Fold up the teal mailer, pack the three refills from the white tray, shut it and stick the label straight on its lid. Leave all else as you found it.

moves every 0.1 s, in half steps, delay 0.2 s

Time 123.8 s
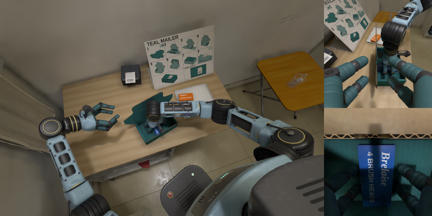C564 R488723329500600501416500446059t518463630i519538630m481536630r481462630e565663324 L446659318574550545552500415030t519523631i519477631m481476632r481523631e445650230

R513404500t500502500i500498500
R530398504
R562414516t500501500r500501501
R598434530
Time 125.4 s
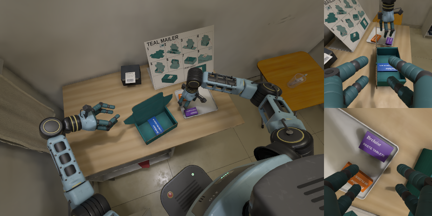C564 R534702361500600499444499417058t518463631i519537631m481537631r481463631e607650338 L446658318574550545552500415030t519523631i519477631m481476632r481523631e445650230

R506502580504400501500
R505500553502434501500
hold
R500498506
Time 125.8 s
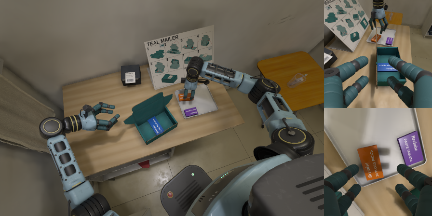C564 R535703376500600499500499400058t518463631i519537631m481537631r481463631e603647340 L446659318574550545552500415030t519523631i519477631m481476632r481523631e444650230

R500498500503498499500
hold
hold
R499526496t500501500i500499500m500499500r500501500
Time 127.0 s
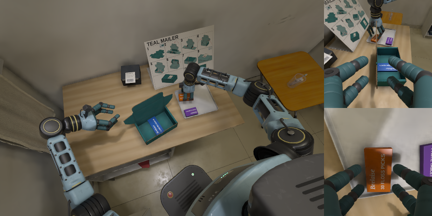C564 R534719377500600500509500400052t518466631i519533631m481533631r481467631e599653338 L446659318574550545552500415030t519523631i519477631m481476632r481523631e444650230

hold
R501504498
hold
hold
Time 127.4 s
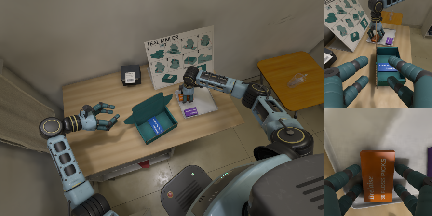C564 R534723377500600500509500400054t518465631i519535631m481535631r481465631e599654337 L446659318574550545552501415030t519523631i519477631m481476632r481523631e445650230

Rt500505500i500495500m500495500r500505500
hold
hold
Rt500505500i500495500m500495500r500505500
Rm500495500
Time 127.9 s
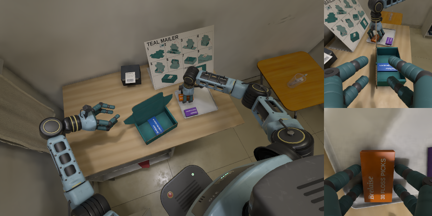C564 R534723377500600501509501400048t518468631i519532631m481533631r481468631e598654337 L446659318574550545552500415030t519523631i519477631m481476632r481523631e445650230

Rt500503499i500495499r500505499
Rt500506498i500490498m500490498r500510498
Rt500508498i500486497m500486497r500513497
hold
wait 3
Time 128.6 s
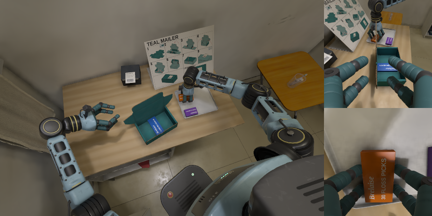C564 R534723377500600500509500400043t518471630i519530630m481530630r481471631e598654337 L446659318574550545552500415030t519523631i519477631m481476632r481523631e445650230

R503500499
R503490499
R503476499
R501452498
R501430496
R501412490500510500500
R502404477500524500500
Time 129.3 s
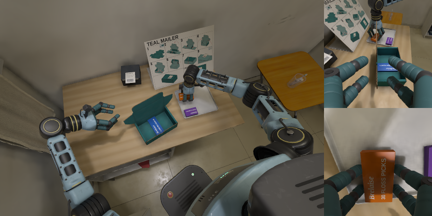C564 R534717377500600501509501400043t518471630i519530630m481530630r481471631e600652338 L446659318574550545552500415030t519523631i519477631m481476632r481523631e444650230

R501420454499554502500e523480506
R502448429499584502500
R503472412497606501500
R502484403498614499500
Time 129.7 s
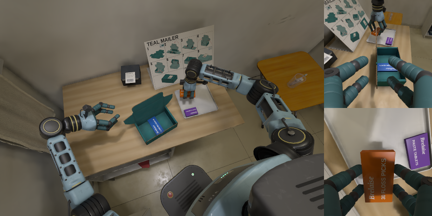C564 R534704371499600501486501401043t518471630i519530630m481530630r481471631e605649339 L446659318574550545552500415030t519523631i519477631m481476632r481523631e445650230

R493488400498612499500
R480490400498602499500
R454492401497580501500
R427496405497558501500
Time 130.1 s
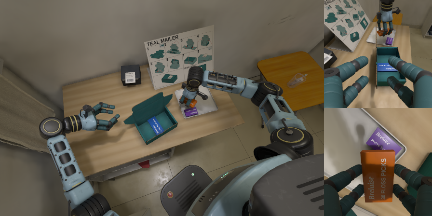C564 R533702356500600501432501426043t518471630i519530630m481530630r481471631e608652337 L446659318574550545552500415030t519523631i519477631m481476632r481523631e445650230

R400498405497534501500
R380500407
R369502408
R365502408
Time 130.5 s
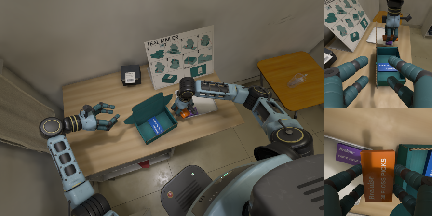C564 R519702342500600501416500446043t518471630i519530630m481530630r481471631e595657335 L446659318574550545552500415030t519523631i519477631m481476632r481523631e445650230

R364502410
R372500413
R408500436
R449498463
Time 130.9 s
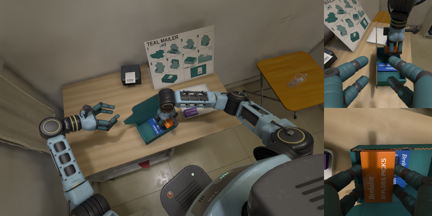C564 R498703328500600500415500447043t518471630i519530630m481530630r481471631e573659330 L446659318574550545552500415030t519523631i519477631m481476632r481523631e445650230

R482498485
hold
hold
hold
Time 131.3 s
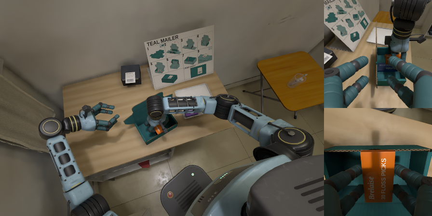C564 R491702323500600500415500447043t518471630i519530630m481530630r481471631e567659328 L446659318574550545552500415030t519523631i519477631m481476632r481523631e445650230

R494512517
R488526534
R485544537
R489556530502500501500
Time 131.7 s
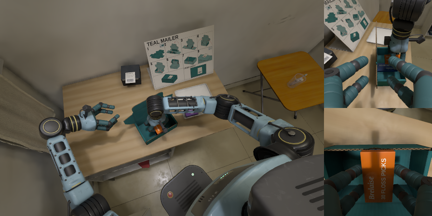C564 R490704325500600500415500447043t518471630i519530630m481530630r481471631e566659328 L446659318574550545552500415030t519523631i519477631m481476632r481523631e445650230

R495564515
R500566506
R502560501
R503548499
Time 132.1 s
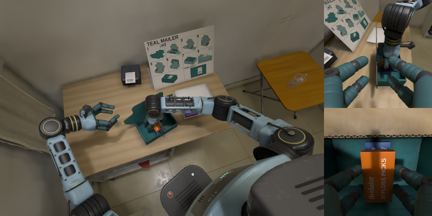C564 R488714329500600501415500447043t518471630i519530630m481530630r481471631e565660326 L446659318574550545552500415030t519523631i519477631m481476632r481523631e445650230

R503532499
hold
hold
hold
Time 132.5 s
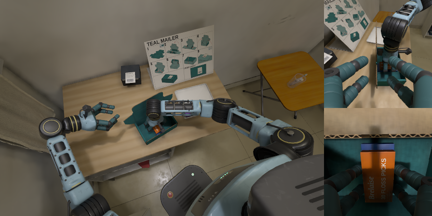C564 R488720329500600501415500447043t518471630i519530630m481530630r481471631e565662324 L446659318574550545552500415030t519523631i519477631m481476632r481523631e445650230

hold
Rt500505499i500490498m500491498r500509498
Rt500502500i500497500m500497500r500503500
Rt500499500i500501500m500501500r500499500
Rt500497500i500503500m500503500r500497500
Rt500495500i500505500m500505500r500495500
Rt500482500i500518500m500518500r500482500
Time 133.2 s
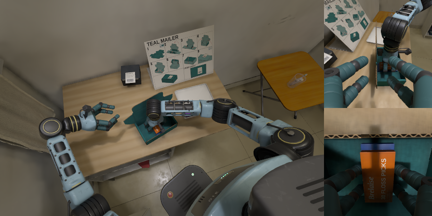C564 R488720329499600501415500447046t518470631i519531631m481531631r481470631e565662324 L446659318574550545552500415030t519523631i519477631m481476632r481523631e445650230

Rt500482500i500518500m500518500r500482500
Rt500487500i500514500m500514500
Ri500506500m500506500r500493500
hold
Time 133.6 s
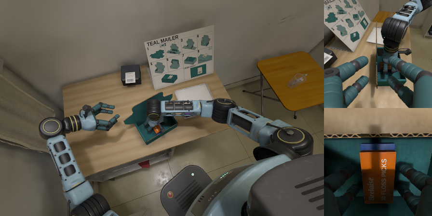C564 R488720329500600501415500447077t518453631i519546631m481546631r481455631e565662324 L446659318574550545552500415030t519523631i519477631m481476632r481523631e445650230

hold
R503492499
R503478499
R505446498
R511418500e504472525
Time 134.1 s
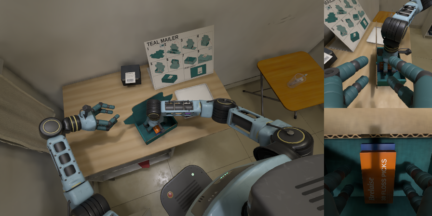C564 R488720329500600501415500447083t518451631i519549631m481550631r481450631e565662325 L446659318574550545552500415030t519523631i519477631m481476632r481523631e444650230

R535410508
R567420519498500499500
R603440534498502499500
R628460545498506499500
